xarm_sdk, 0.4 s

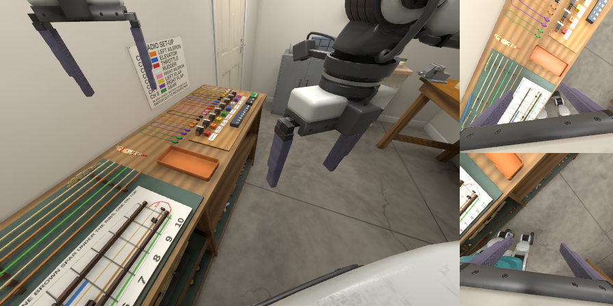R 297 -224 269, 0 0 -100, 0 -100 0, 128. L 580 114 374, 0 0 -100, 0 -100 0, 128. Base. Head -17 44. Camera 149 -24 510, 69 -21 -69, -29 -96 0
right.set_servo_cartesian([297.4, -224.2, 268.6, -180.0, 0.1, 0.0])
right.set_gripper_position(850)
left.set_servo_cartesian([580.4, 113.5, 374.4, 179.8, -0.2, 0.0])
left.set_gripper_position(850)
base.move(0.0, 0.0, 0.0)
head.move(-17.0, 43.5)

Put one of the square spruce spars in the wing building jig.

right.set_servo_cartesian([297.1, -225.1, 268.6, -179.9, 0.1, 0.0])
left.set_servo_cartesian([580.6, 111.7, 373.9, 180.0, -0.1, 0.0])
base.move(0.5, 0.0, 4.9)
